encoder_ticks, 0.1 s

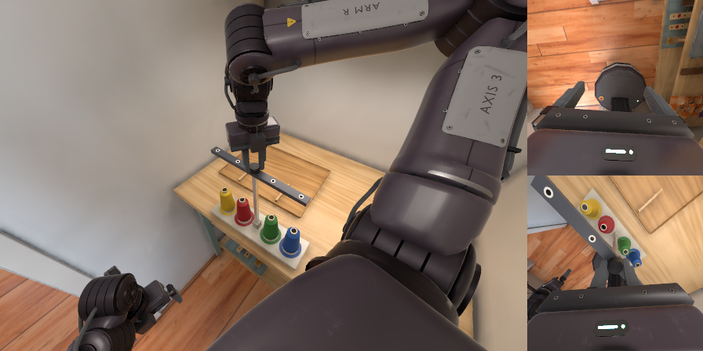R joints -14 132 29 121 -73 39 -11, 395 -288 1135, 0 0 -100, -43 -90 0, 27. L joints -9 -5 -17 119 -20 -113 35, 365 84 862, 0 0 -100, 0 -100 0, 110. Torso joints 752. Base. Head -43 45. Camera 113 -57 1465, 51 -48 -71, -68 -73 0
1892,3556,2382,3428,1213,2496,1926,27,1945,1987,1849,3402,1818,761,2449,110,752,0,0,2048,1558,2561

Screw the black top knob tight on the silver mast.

1898,3562,2371,3430,1225,2499,2219,17,1945,1987,1849,3402,1818,760,2449,110,752,0,0,2048,1559,2560
